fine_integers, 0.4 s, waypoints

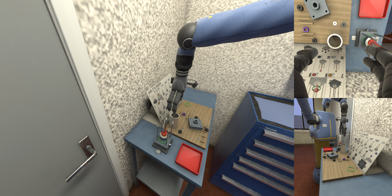R 674 -55 242, 0 0 -100, -92 38 0, 108, tips 0 -70 177, 15 61 178, -15 61 178. Base. Camera 143 13 619, 81 17 -56, 20 -98 0
67368,-5506,24207,-17463,26113,-25,10779,0,-6964,17673,1517,6061,17809,-1517,6068,17805,0,0,0

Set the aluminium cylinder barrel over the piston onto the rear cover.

70258,-6784,17441,-17308,26125,-53,8338,0,-5567,17675,1517,4820,17810,-1517,4826,17806,-6,0,-2
